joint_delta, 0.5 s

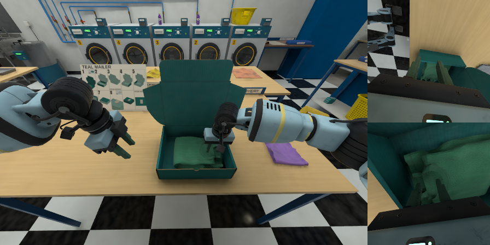R joints 109 33 -95 97 -98 78 -116, 524 -133 48, 6 6 -100, -1 100 6, 36. L joints 108 54 -72 123 -87 87 -21, 433 182 180, 9 -25 -96, 100 0 9, 40. Torso joints 419. Base. Head 0 42. Camera 191 0 513, 74 0 -67, 0 -100 0

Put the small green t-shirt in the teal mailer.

R487498494494488488499500 B500500500
